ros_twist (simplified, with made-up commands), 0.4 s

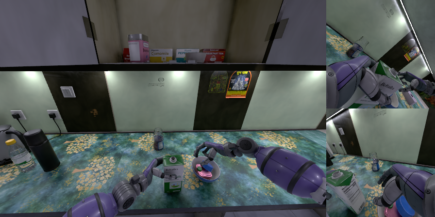R 552 -198 954, -14 63 -77, 97 24 2, 38, tips 15 20 124, 23 73 125, 6 73 125, -10 40 66. L 511 -54 953, 7 -99 -14, -100 -7 0, 78, tips 15 0 124, 21 -93 125, 4 -93 125, -12 -94 122. Camera 151 -3 1411, 92 -2 -40, -3 -100 0

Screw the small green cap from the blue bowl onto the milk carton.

right_twist: {linear: {x: 0.033, y: -0.031, z: -0.012}, angular: {x: -0.70, y: -0.10, z: 0.20}}
right_gripper: {position: 0.037}
right_thumb: {thumb_x: -0.001, thumb_y: -0.008, thumb_z: 0.002}
right_index: {index_x: 0.000, index_y: 0.000, index_z: 0.000}
right_middle: {middle_x: 0.000, middle_y: 0.005, middle_z: 0.001}
right_ring: {ring_x: 0.000, ring_y: 0.000, ring_z: 0.003}
left_twist: {linear: {x: 0.000, y: -0.010, z: 0.000}, angular: {x: 0.00, y: 0.00, z: 0.00}}
left_gripper: {position: 0.072}
left_thumb: {thumb_x: 0.000, thumb_y: -0.010, thumb_z: 0.000}
left_index: {index_x: 0.000, index_y: 0.011, index_z: 0.000}
left_middle: {middle_x: 0.000, middle_y: 0.010, middle_z: 0.000}
left_ring: {ring_x: 0.000, ring_y: 0.010, ring_z: 0.000}
